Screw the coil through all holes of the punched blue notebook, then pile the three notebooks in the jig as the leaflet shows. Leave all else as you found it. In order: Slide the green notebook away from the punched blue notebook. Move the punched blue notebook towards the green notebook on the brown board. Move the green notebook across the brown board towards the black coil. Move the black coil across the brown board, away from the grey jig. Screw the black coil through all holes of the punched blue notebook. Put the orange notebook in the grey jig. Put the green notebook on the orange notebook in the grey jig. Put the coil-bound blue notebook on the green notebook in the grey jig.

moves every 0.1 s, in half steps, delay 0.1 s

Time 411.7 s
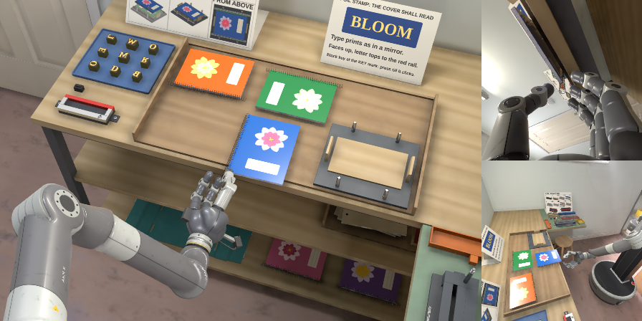C554 R484824465528500596457589513028t500473676i530525678m500525678r470524678e406745391

R500500497472502406500
R501502498484502444500
R501502498494502482500
hold
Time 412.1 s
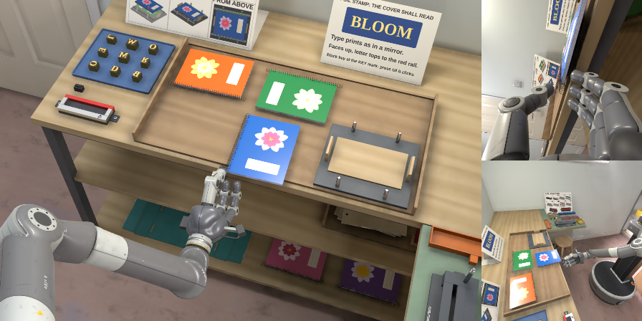C554 R484824465528500596519598494028t500473676i530525678m500525678r470524678e397754386

hold
R500502500502500501500t500505500i500496500m500495500r500496500
Ri500495500m500494500r500495500
R501500498502500504500t500506500
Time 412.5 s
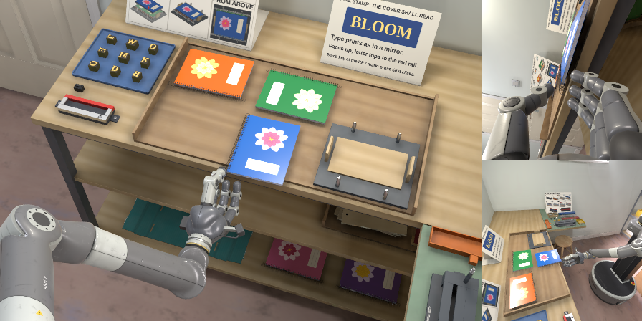C554 R484824465529500596520598494027t500474676i530524678m500524678r470524678e396754386

R500500500501500508500t500505500i500495500m500494500r500495500
R500500500503500515500t500505500i500495500m500494500r500495500
R500500500509500527500t500505500i500495500m500494500r500495500
R500500500518500558500t500505500i500495500m500494500r500495500e535472517
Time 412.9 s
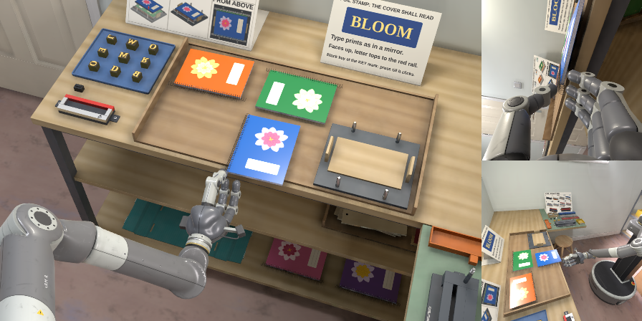C554 R484824465529500596514599496013t500480676i530518678m500517678r470518678e397753386

R500498500527500588500t500502500i500495500m500499500r500495500
R502498501530498600500t500500499i500495500m500499499r500495500
R499500502532498602500t500500499i500495500r500495500
R499500502530500600500i500495500r500495500
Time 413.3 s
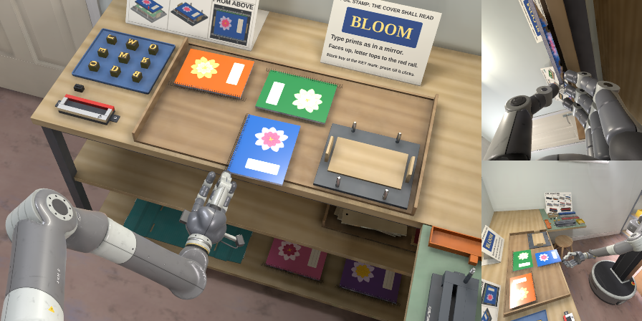C554 R484824465529500596456589513010t500482676i530513678m500515679r470512678e406745391

R500498503530498600500t500501500i500500499r500500499
R502498501532498602500t500505498i500499499m500497499r500499499
R502500501530498603500t500509497i500498498m500495498r500498498e575462506
R500500500529498602500t500510496i500497499m500494498r500497499
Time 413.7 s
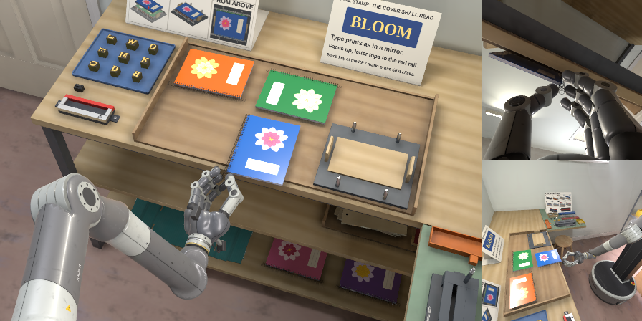C554 R484824465529499596408528528009t500482676i530510677m500515678r470509677e419737393

R500500500530498600500m500493498
R502500501530498600500
R502500501532498602500t500506498m500491497
R502500501532498602500i500499500r500499500
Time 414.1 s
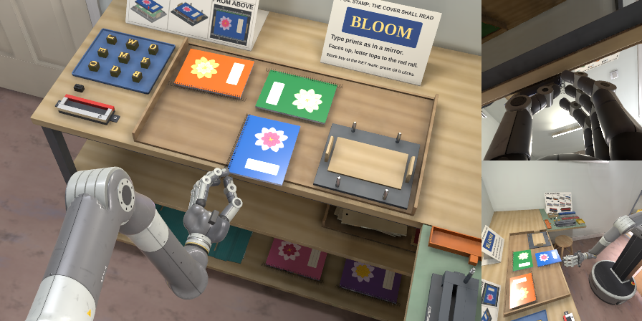C554 R484824465529500596418449525007t500486675i530507676m500516679r470506676e436730393

R500500500530498600500
R500500500530498600500
R501500498530498603500
R501502498530496603500
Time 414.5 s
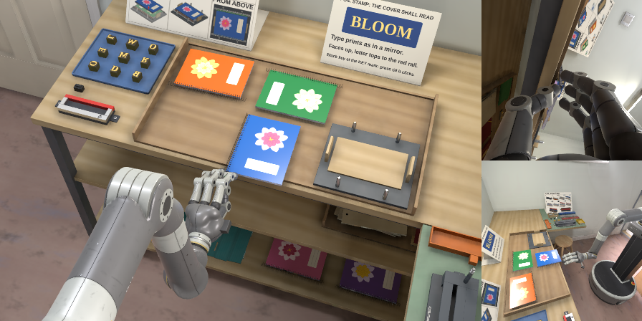C554 R484824466529499596480402506007t500486675i530506676m500516679r470506676e455727389

R500502500530496600500
R500502500530498600500e570508466
R500502500530498600500
R498502499532498602500
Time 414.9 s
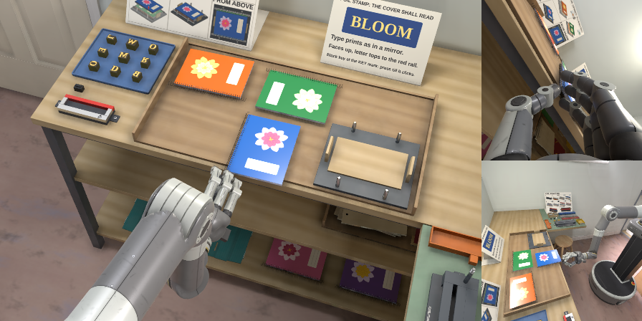C554 R484824466529499596554418483007t500486675i530506676m500516679r470505676e472727381

R501502498532498602500e559518458
R500502500530496603500
R497502500530496600500m500490497
R500502497530498600500
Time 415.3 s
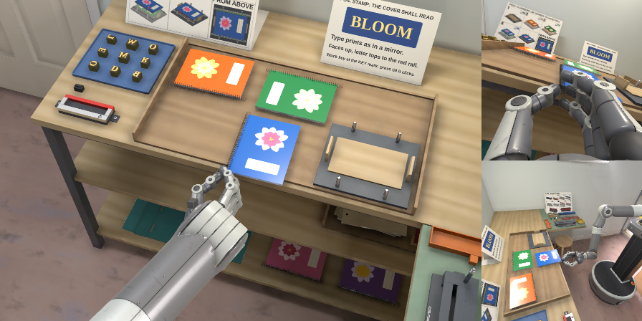C554 R484824466529500596595486471007t500486675i530506676m500516679r470505676e485732372

R501502498532498602500e549532447
R500502500532498602500
R497502500532498602500
R498500499532498602500e534542445
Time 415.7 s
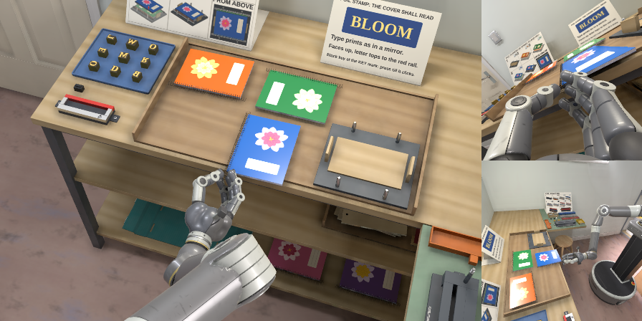C554 R484824466529500596575563477007t500485675i530506676m500516679r470505676e497740360

R500502500528498594500
R500502500518498558500
hold
hold
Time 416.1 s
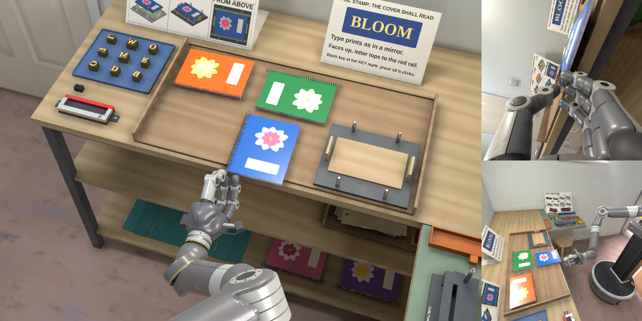C554 R484824467529500596521598494007t500485675i530506676m500516679r470505676e502748350

Rm500489496
Rt500505499m500492497
Rt500502500m500497499
Rt500499500i500501500m500501500r500501500
Rt500498499i500503500m500502500r500503500
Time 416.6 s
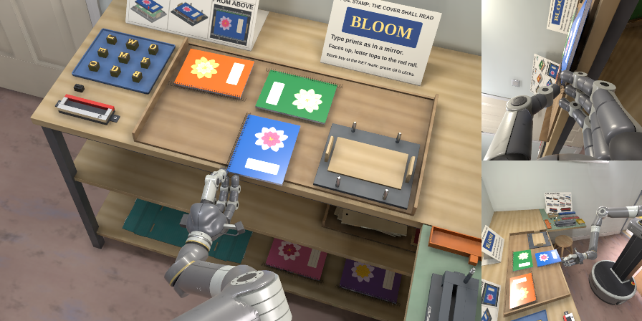C554 R484824466529500596521598494008t500485676i530506676m500516679r470505676e503748350

Rt500497499i500504500m500503500r500504500
Rt500496499i500505500m500504499r500505500
Rt500487500i500516501m500511499r500517501
Rt500480501i500524501m500517499r500520501
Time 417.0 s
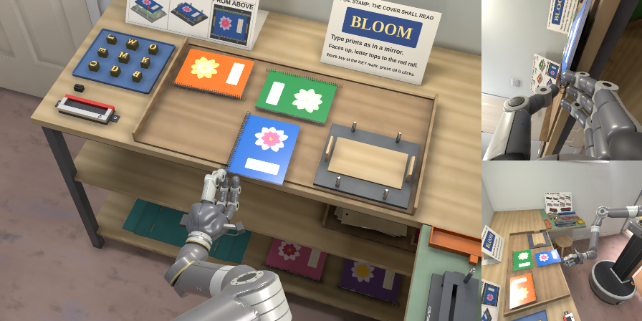C554 R484824466529500596521598494014t500482675i530510676m500520679r470510676e503748350

Rt500476501i500523502m500520500r500527502
Rt500483501i500520501r500521501
Rm500508500
Rt500496500
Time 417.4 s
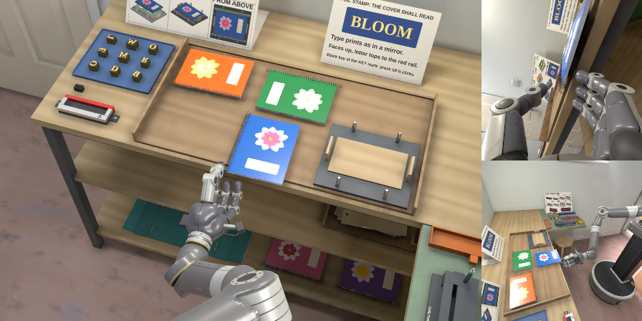C554 R484824466529500596521598494056t500460676i530536678m500539678r470537678e503748350

hold
hold
R498500499
R496500492
R494498482
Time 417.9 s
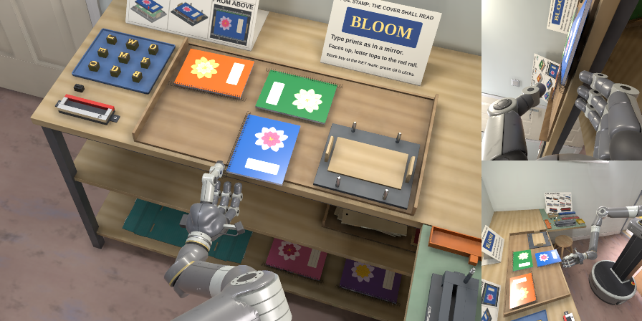C554 R484824466529500596521598494060t500457676i530540678m500541678r470541678e503748350

R488496470498500499500
R481488462493498492500e512474492
R468466467483496479500
R455446477472496465500
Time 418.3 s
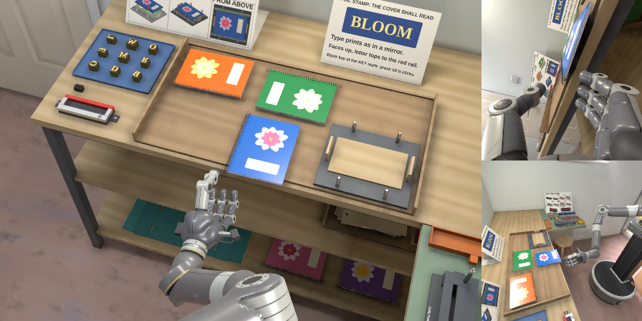C554 R481822459528503596525596490060t500457676i530540678m500541678r470541678e505746347

R447442486464494456500
R444446494462490452500
R445458502460488450500e448380559
R447470509460486450500e432380563
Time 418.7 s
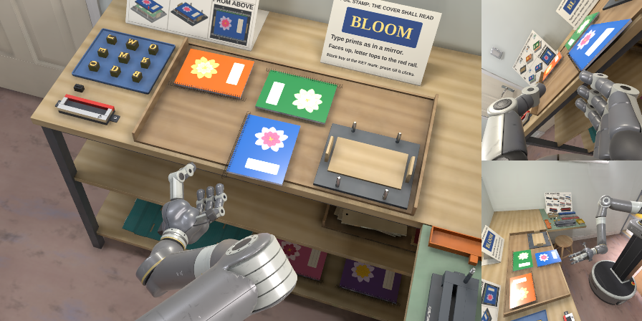C554 R469811456525519595556577469060t500457676i530540678m500541678r470541678e503723353

R448476515460482450500
R449478513460480453500
R447480512460476453500
R447482512462474455500
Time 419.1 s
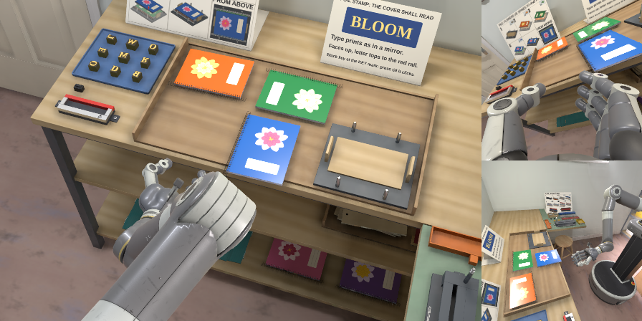C554 R458806458523537590584539463060t500457676i530540678m500541678r470541678e487699365

R449482513461472456500
R449484513462468457500
R449484513464466459500
R450484511464464461500
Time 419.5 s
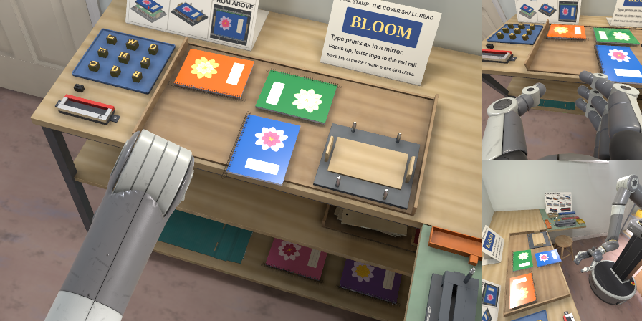C554 R446804460518554582598499479060t500457676i530540678m500541678r470541678e465679370

R450484511464462461500
R451486510466458463500
R450486511466456465500
R450488511466456468500
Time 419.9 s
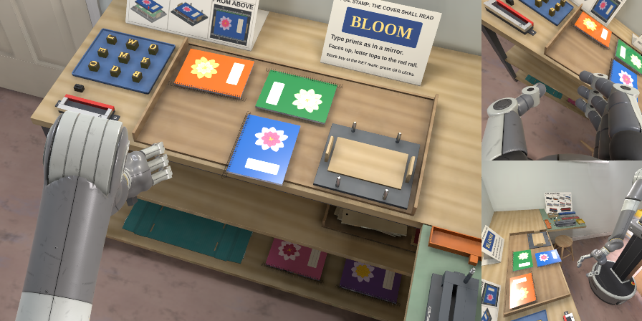C554 R435801463513569571594469514060t500457676i530540678m500541678r470541678e445667370

R449488513470454471500
R452488513471452472500
R453488511473450473500
R450488511473448476500
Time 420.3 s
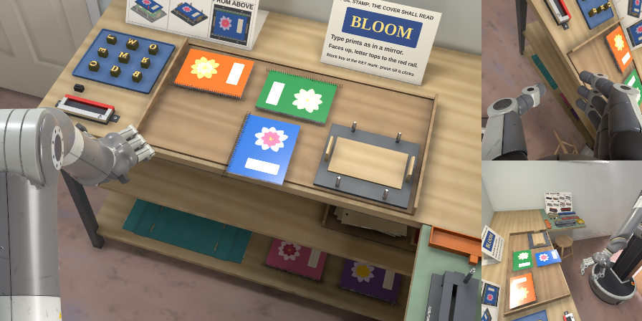C554 R424798465506582558573457553060t500457676i530540678m500541678r470541678e424661369

R451490510473446479500
R454492510475446480500
R465494508481458485500
R475496506487472490500
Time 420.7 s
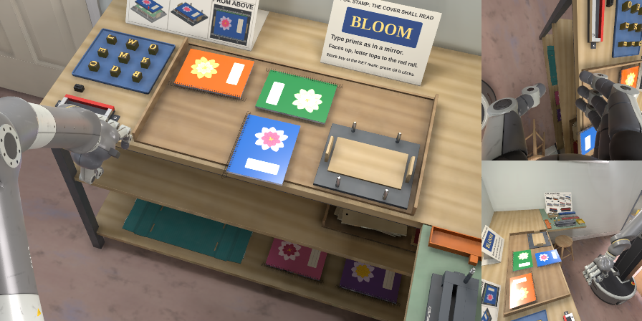C554 R413796467499590543538461584060t500457676i530540678m500541678r470541678e409663368

R488498503492486494500
hold
hold
hold
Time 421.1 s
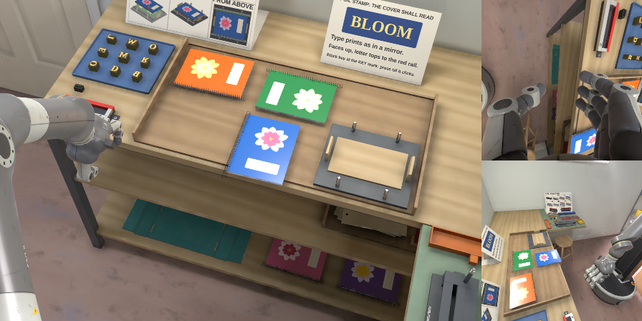C554 R411796468499592538528464589060t500457676i530540678m500541678r470541678e406665369

hold
hold
Rt500490501i500510501m500510501r500510501
Rt500465501i500531500m500531500r500531500
Rt500440491i500556493m500556493r500556493
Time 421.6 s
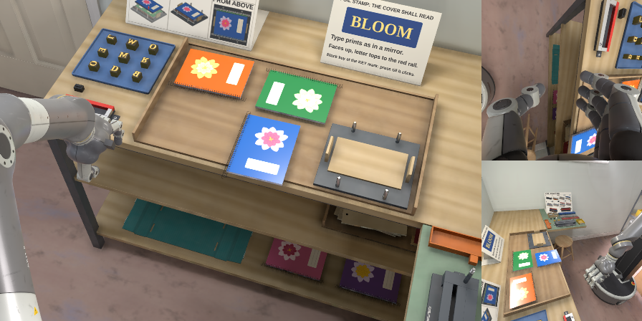C554 R411796468499592538529464589068t500454677i530545679m500545679r470545679e406665369

Rt500434480i500558487m500557487r500557487
Rt500450478i500547484m500545484r500546484
Ri500530485m500528485r500529485
Rm500516490
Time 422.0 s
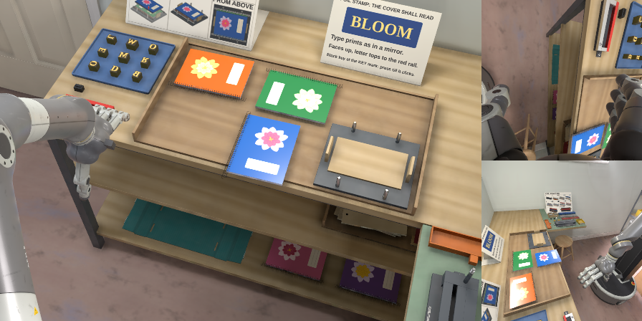C554 R411796468499592538529463589152t500389662i530608667m500607667r470608667e406665369

Rt500495497i500507495m500508495
Rt500496496
Rt500497497r500502499
B504500495
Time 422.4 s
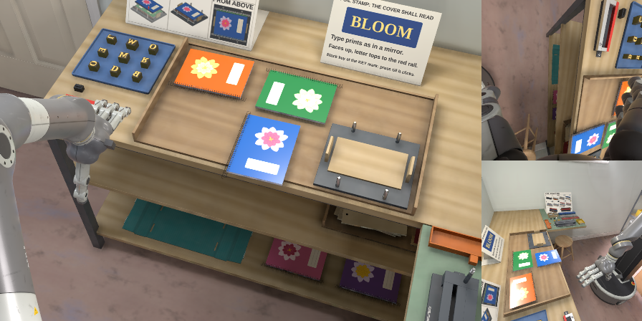C554 R411796468499592538529464589152t500382657i530619660m500619660r470617661e406665369

B512500483
B522499469
R508504503 B531499456
B538498446
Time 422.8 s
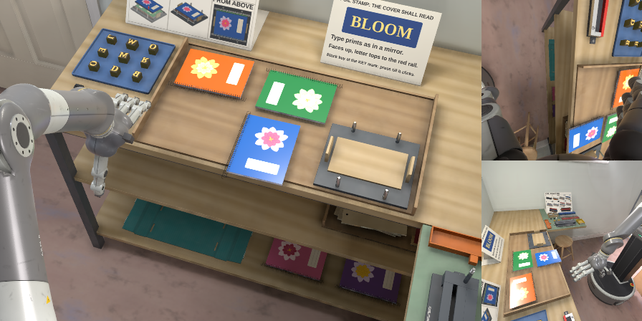C554 R426796474502592538535463586152t500381656i530619660m500619660r470619660e412665374

R503500500 B544497437
B548497432
R504500501500500503500 B551497430
B552497427
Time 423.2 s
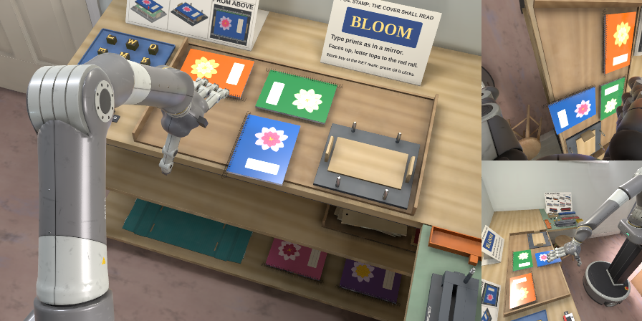C554 R472796487509592537551464578152t500381656i530619660m500619660r470619660e437665391

B550497429
B546497435
B540497443
B533498454
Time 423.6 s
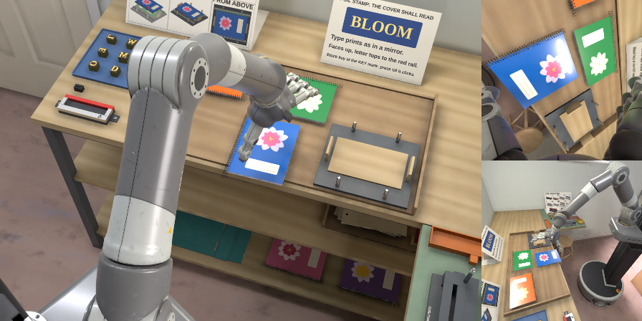C554 R523796491516592535567464565152t500381656i530619660m500619660r470619660e470665405

R496498499 B525499467
B515499480
B506499492
R496498499 B506499506
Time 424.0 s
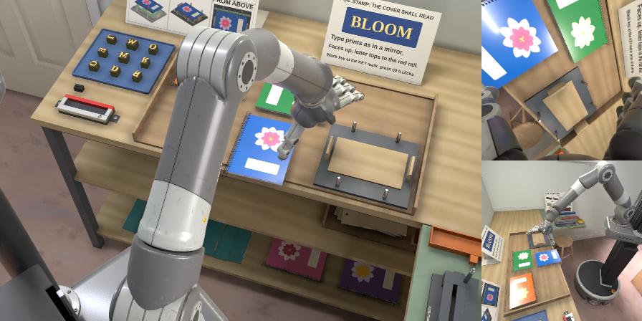C554 R545796490519592533572464559152t500381656i530619660m500619660r470619660e488665409

B514500520
R500502503 B524500535
R499502504 B532501548
R498500503498498499500 B538502560
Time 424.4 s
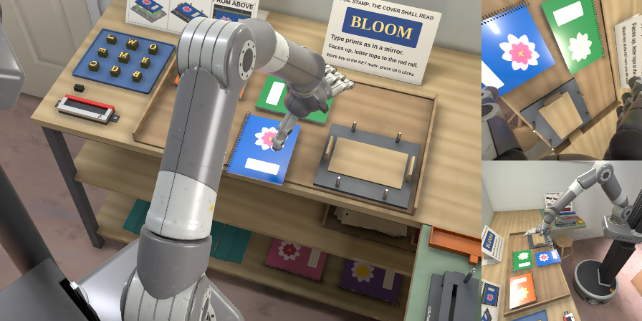C554 R539796501517592535568464564152t500381656i530619660m500619660r470619660e488665414

R495500503 B544502567
B548503571
B550503576
B550503575
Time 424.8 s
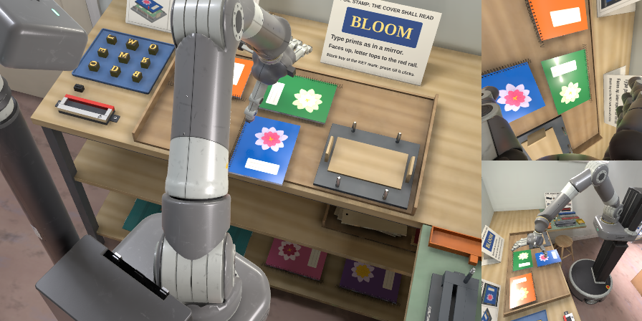C554 R515796529509592537552464577152t500381656i530619660m500619660r470619660e484665433

B548503572
B545503567
B539503558
B532502548
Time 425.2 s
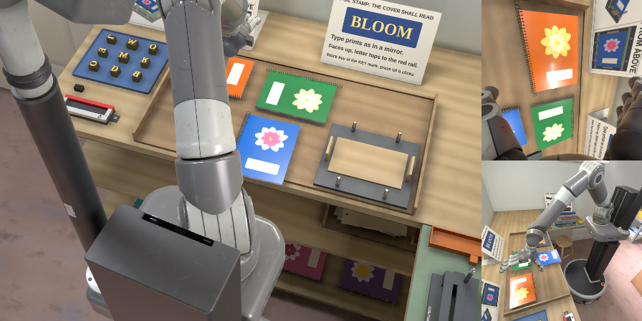C554 R487796552502593538535464586152t500381656i530619660m500619660r470619660e476665452

B524501535
R504498498 B515501521
hold
R504498498
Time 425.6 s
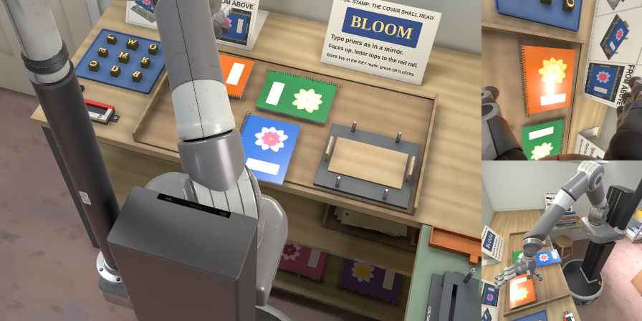C554 R473796561498593538527464589152t500381656i530619660m500619660r470619660e470665462

hold
hold
hold
hold
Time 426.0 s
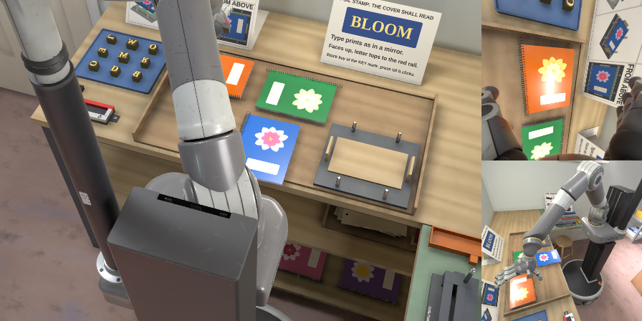C554 R474796561498592538527464589152t500381656i530619660m500619660r470619660e470665462

R500500500t500501501i500499501m500499501r500499501
R502510501494500501500t500509508i500489506m500490506r500489506
R503522500486500499500t500512511i500487509m500487509r500487509
R507538501476502499500i500488508m500489507r500488508
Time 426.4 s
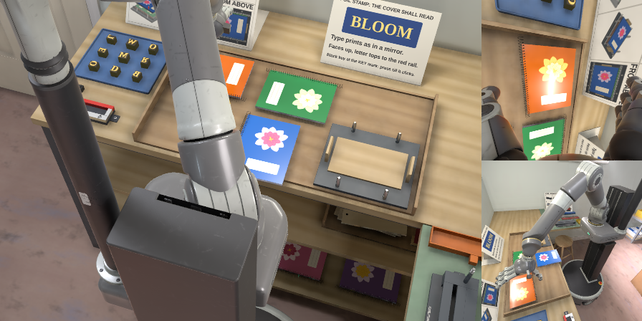C554 R474798560498594535527467590152t500384659i530614663m500614663r470614663e470666463

R507552501470502499500t500512510i500489508m500492506r500489508
R509558502467502500500t500513509i500486509m500487508r500486509
R512558502467502500500t500515509i500487508m500486509r500487508
R507552501473502499500t500507504i500497502m500495503r500497502
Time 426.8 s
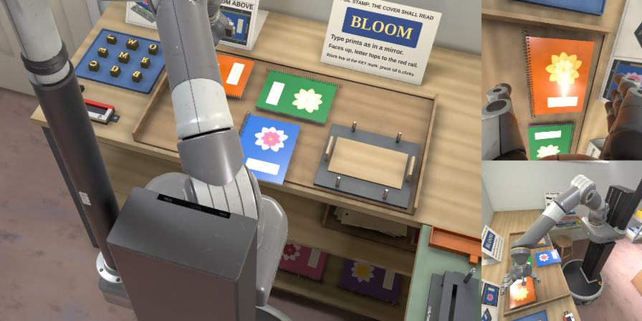C554 R476809560500599513528488595152t500397670i530599673m500601672r470599673e468679471

R504546501483500499500t500515507i500494503m500493503r500494503
R501536498493500499500t500503502i500497502m500496502r500497502
R501530496
R498520496t500504502i500496502m500497502r500496502
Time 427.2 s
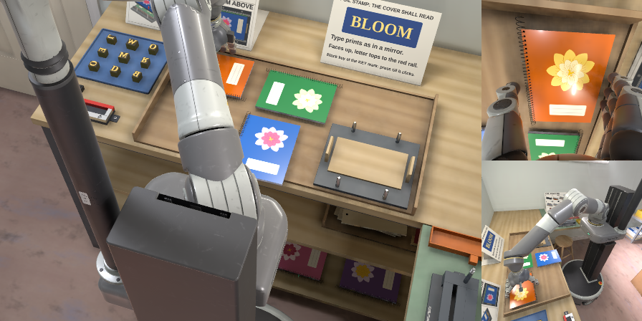C554 R477819560500600501529499596152t500407676i530593677m500593677r470593677e469692478

R496514492500500500500t500518506i500489504m500490504r500489504
R498508493t500499500i500499500m500499500r500499500
R499508494i500502499r500502499
Rt500493497m500503499
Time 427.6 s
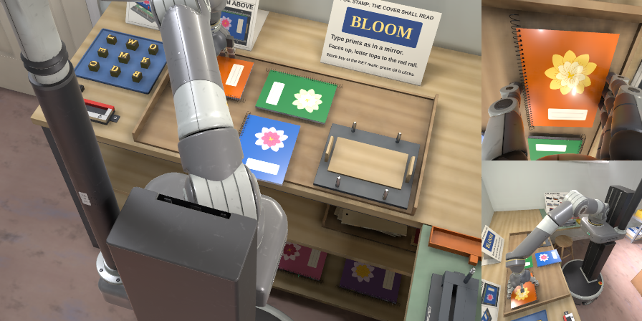C554 R476821559500600501529499596152t500411677i530589678m500589678r470589678e468694479

Rt500495497
hold
hold
R500496500t500505501i500497501m500495501r500496501
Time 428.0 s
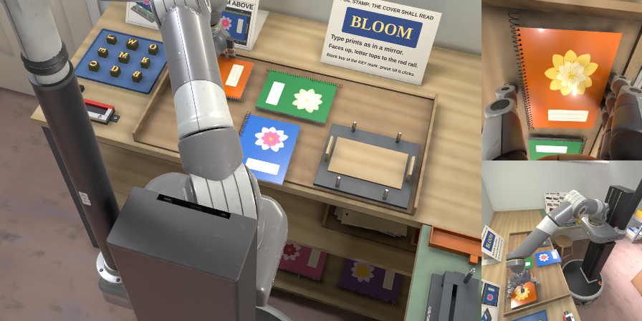C554 R476822558500600501529499596152t500405674i530592677m500592677r470592677e469694479

R500494500t500508502i500496501m500494501r500495501
Rt500508502i500495501
R500498500t500506500i500495500m500495500r500495500
Rt500500501i500501500m500499500r500501500
Rt500510504i500496502m500495502r500496502
